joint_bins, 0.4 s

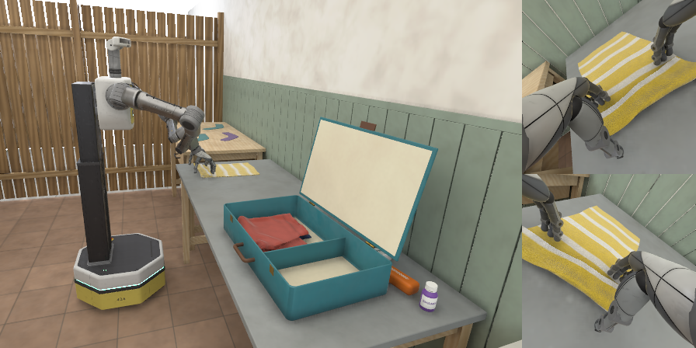R joints 69 44 -113 116 15 -61 119, 534 -86 34, -9 7 -99, 99 7 -8, 92, tips 10 -3 134, 25 105 135, 7 105 136, -11 106 132. L joints 49 44 -89 117 15 -71 100, 526 88 33, -8 -8 -99, -100 4 8, 93, tips 10 4 134, 25 -106 135, 7 -106 135, -11 -106 131. Torso joints 789. Base. Camera 185 -2140 685, 32 90 -30, 95 -32 5

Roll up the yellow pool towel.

130 126 126 125 127 129 130 227 128 128 128 128 128 128 128 128 128 128 128 128 130 127 129 123 130 130 126 228 128 128 128 128 128 128 128 128 128 128 128 128 128 128 128 128
